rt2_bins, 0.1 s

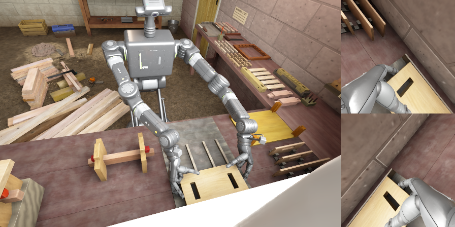R 773 53 71, 48 71 -51, 49 -70 -52, 96, tips 16 -12 123, 24 106 124, 6 107 125, -10 40 66, -22 39 59. L 772 287 74, 42 -71 -56, -42 -71 57, 96, tips 15 12 123, 23 -105 124, 6 -106 125, -10 -40 66, -21 -40 59. Base. Camera 983 -146 792, -64 22 -73, 24 97 8

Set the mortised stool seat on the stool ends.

0 128 128 133 128 128 128 19 128 128 128 128 128 128 128 128 128 128 128 128 128 128 128 128 128 133 128 128 128 21 128 128 128 128 128 128 128 128 128 128 128 128 128 128 128 128 128 128
